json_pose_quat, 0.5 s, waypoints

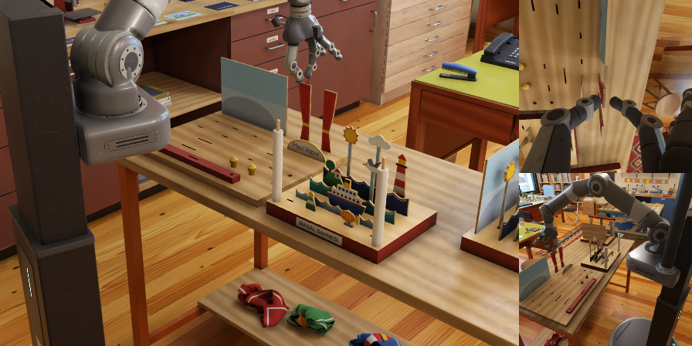R 725 267 240, 12 3 -99, 95 28 13, 14, tips 0 -20 176, 30 125 157, 0 18 178, -30 125 157. Base. Camera -412 -1423 917, 45 77 -44, 86 -50 0
{"arm": {"position": [0.725, 0.267, 0.240], "rotation": [0.038, 0.599, 0.799, 0.050], "gripper": 0.014, "thumb": [0.000, -0.020, 0.176], "index": [0.030, 0.125, 0.157], "middle": [0.000, 0.018, 0.178], "ring": [-0.030, 0.125, 0.157]}, "base": [0.000, 0.000, 0.000]}

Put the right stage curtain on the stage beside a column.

{"arm": {"position": [0.724, 0.267, 0.197], "index": [0.030, 0.125, 0.156], "middle": [0.000, 0.017, 0.179], "ring": [-0.030, 0.124, 0.158]}}
